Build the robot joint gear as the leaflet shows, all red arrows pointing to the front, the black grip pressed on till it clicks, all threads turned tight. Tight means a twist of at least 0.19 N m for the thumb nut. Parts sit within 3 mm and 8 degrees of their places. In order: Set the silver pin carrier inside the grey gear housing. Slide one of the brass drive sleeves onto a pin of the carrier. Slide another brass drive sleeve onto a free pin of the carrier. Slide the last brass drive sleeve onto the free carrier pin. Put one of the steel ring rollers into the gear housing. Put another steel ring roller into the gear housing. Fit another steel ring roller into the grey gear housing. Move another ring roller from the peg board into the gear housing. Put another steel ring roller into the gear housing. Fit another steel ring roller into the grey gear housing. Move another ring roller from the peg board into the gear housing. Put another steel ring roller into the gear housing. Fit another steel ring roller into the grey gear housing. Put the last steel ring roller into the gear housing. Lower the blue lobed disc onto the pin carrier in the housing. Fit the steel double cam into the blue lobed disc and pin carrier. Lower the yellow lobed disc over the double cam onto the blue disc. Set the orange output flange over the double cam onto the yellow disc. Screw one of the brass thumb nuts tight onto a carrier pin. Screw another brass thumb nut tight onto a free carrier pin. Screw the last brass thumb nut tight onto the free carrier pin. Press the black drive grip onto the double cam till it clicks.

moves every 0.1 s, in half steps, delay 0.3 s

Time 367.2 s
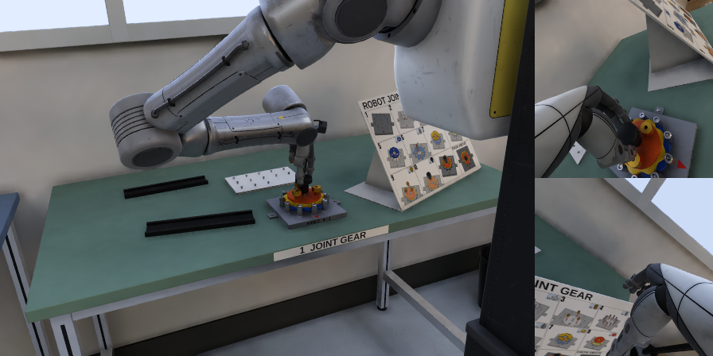C522 R624538565500600500465500594104t509490633i525612635m507613635r489613631e711487503 L516603509500600500471500404036t514476634i526424636m507424635r488453560e446545422

Lt500472492
L501502498t502462486i498520494m499518493
L501508498t503459484i497522493m499520492
L499512497t503458483
L499516497t503458483
L499520497t503458483
L498524496t505458483m500520492
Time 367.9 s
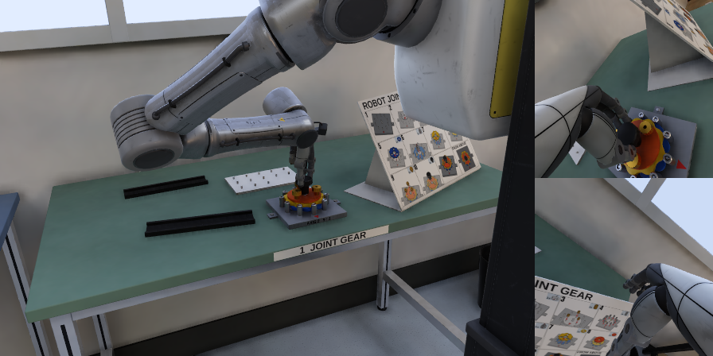C522 R624538565500600500465500594104t509490633i525612635m507613635r489613631e711487503 L516603509500600500471500404035t514476634i526424635m506424635r488453560e446546422

L498526496t505458484
L498528496t505458484
L498530496t505458484
Lt505458484
Lt505457484
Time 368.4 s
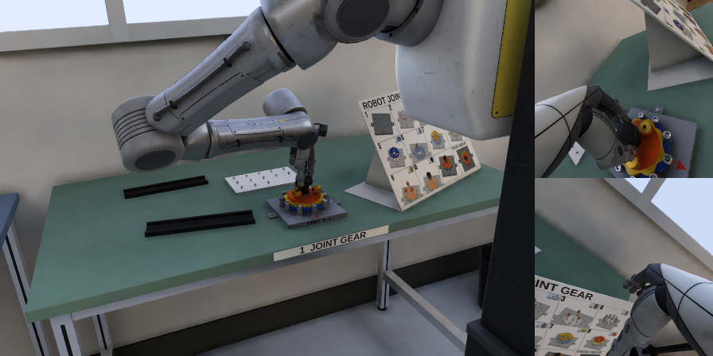C522 R624538564500600500465500594104t509490633i525612635m507613635r489613631e711487503 L517604509500600501471501404035t514476633i525425635m506425634r488453560e447546422

Lt505457484
Lt505457484i498520494
Lt505457484
Lt505457484
L499524495t505457484
L499516495t505457484
L499508495t505457484
L499500495t505457484
L498496496500510500500t505457484
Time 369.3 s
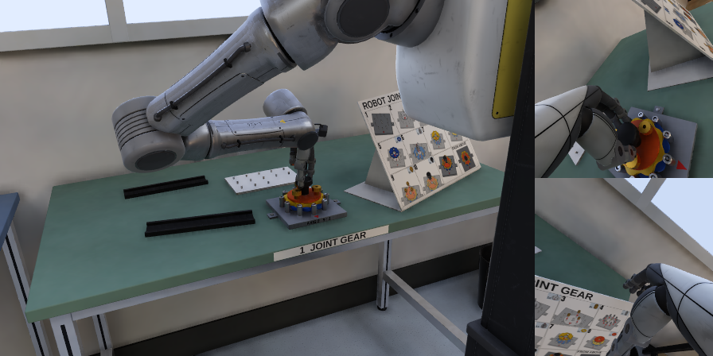C522 R624538564500600500465500594104t509490633i525612635m507613635r489613631e711488503 L517604509500600501471501404035t514477633i526426635m507425634r488453560e447546422

L499498497500534500500t505458484
L499498497500542500500t505458484
L498494496500526500500t505458484
L499490497t505458483
Lt505458483
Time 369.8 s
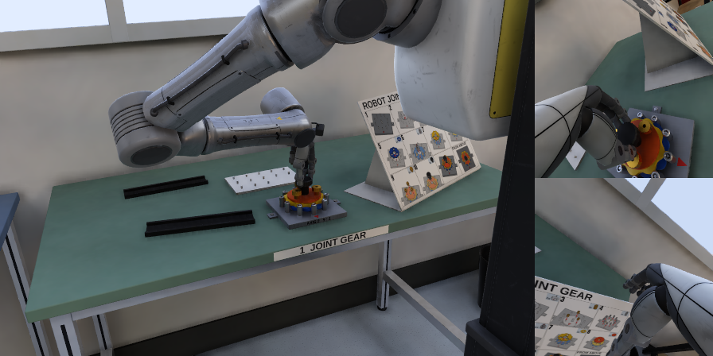C522 R624538565500600500465500594104t509490633i525612635m507613635r489613631e711487503 L517604509500600500461500408035t514476634i526425635m507425634r488453560e445542423

Lt505458484
Lt505458484
Lt505458484
L499498497t502475493i498512497m499512496
L499502497t500498500i500501500m500501500
L500502496t500501500i500499500m500499500
hold
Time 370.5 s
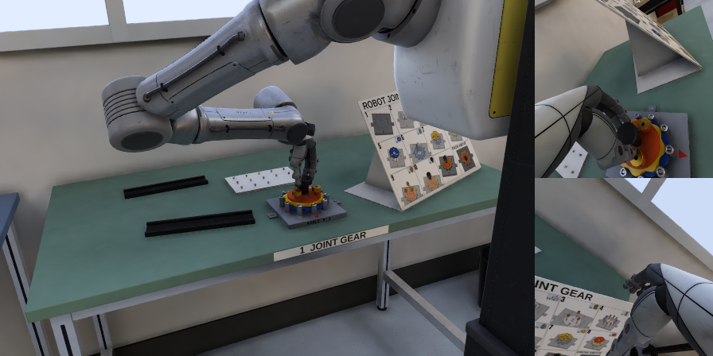C522 R623538565500600500465500594104t509490633i525612635m507613635r489613631e711487503 L516603509500600500451500413035t514476634i526425635m507425635r488453560e443538424

L499500497t500500499i500499500m500499500
hold
Lt499503500i500496500m500496500
L499496497t499507500i500491500m500491500r500502505
L499486497t499509500i499489500m500489500r501503507
L499468497t499509500i499489500m500489500r501503507
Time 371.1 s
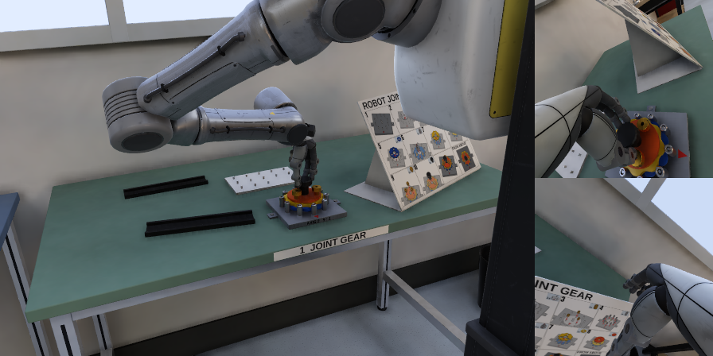C522 R624538565500600500465500594104t509490633i525612635m507613635r489613631e711487503 L516604509500600500451500413041t514479633i526422635m507422635r488453560e443538424

L501446494i500494500m500494500r500501506e486462513
L505426491t500502500r500500504
L509416484
L516416477r500500501
L516426472
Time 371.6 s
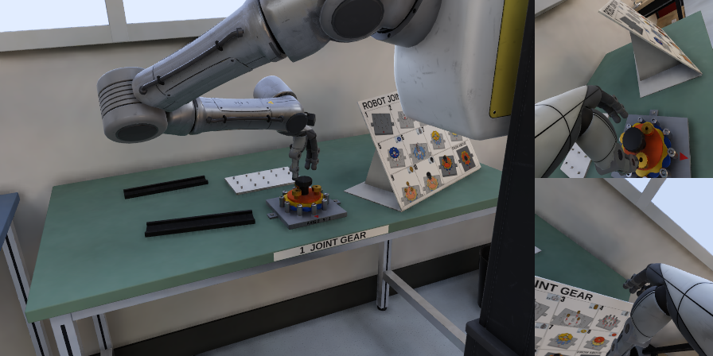C522 R624538565500600500465500594104t509490633i525612635m507613635r489613631e711487503 L516595508500600500451500413065t512490634i526409636m507408635r489457569e441534425

L515442474
L510462483
L505482491
hold
hold
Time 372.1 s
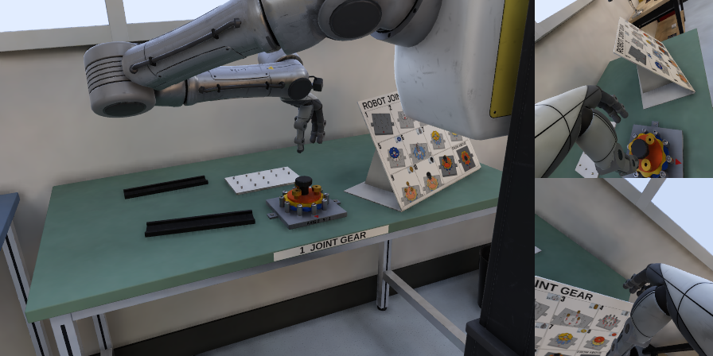C522 R624538565500600500465500594104t509490633i525612635m507613635r489613631e711487503 L520577503500600500451500413065t512490633i526408636m507408635r489456571e438524426

hold
hold
hold
hold
hold
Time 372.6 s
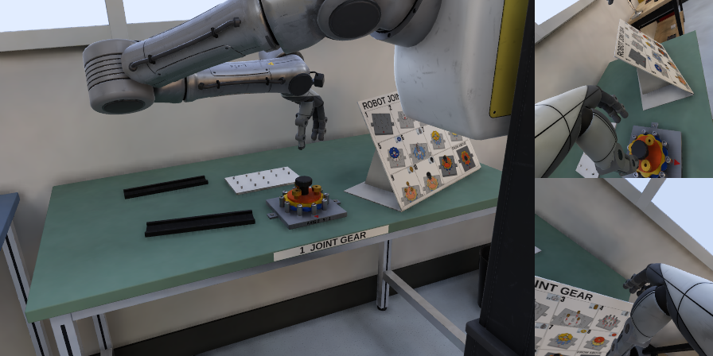C522 R624538565500600500465500594104t509490633i525612635m507613635r489613631e711487503 L521576503500600500451500413065t512490633i526408636m507408635r489456571e437523427

hold
hold
hold
hold
hold
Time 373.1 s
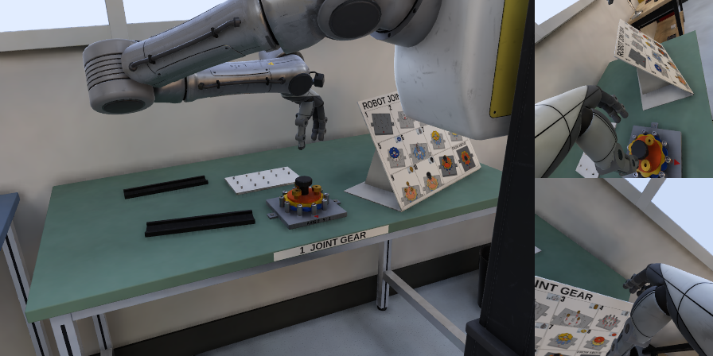C522 R624538565500600500465500594104t509490633i525612635m507613635r489613631e711487503 L521576503500600500451500413065t512490633i526408636m507408635r489456571e437523427

done
